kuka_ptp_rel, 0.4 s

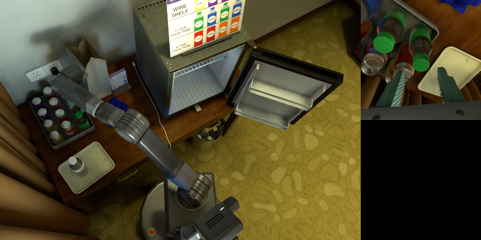R joints -54 55 34 14 94 -104, 465 538 986, -24 9 -97, -37 -93 0, 48. Torso joints 399. Base. Camera -166 204 2343, 38 -10 -92, -6 -99 9

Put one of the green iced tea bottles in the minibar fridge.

PTP_REL {A1 -0.84, A2 0.95, A3 5.17, A4 0.02, A5 -6.13, A6 -0.70}
